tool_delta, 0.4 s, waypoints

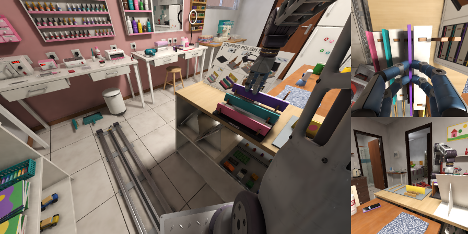R 365 269 505, 3 100 1, 76 -2 65, 0, tips 18 -6 145, 18 10 146, -18 10 146, -18 -6 146. Base. Camera 407, 0 66 75, 100 0 0

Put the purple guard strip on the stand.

R500500499500500500505t500496499i500504499m500504500r500496499 B500500500
